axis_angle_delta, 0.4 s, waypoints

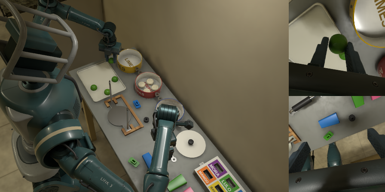R 379 -280 247, 1 0 -100, -12 -99 0, 110. L 421 359 85, 0 0 -100, 76 -65 0, 32. Base. Camera 63 -684 1214, 29 53 -80, 90 -44 4

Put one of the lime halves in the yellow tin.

right position: 0.0 0.0 0.0
left position: 12.0 2.4 -0.1; rotation: 0.04 -0.05 1.00 6.5; gripper: 3.0
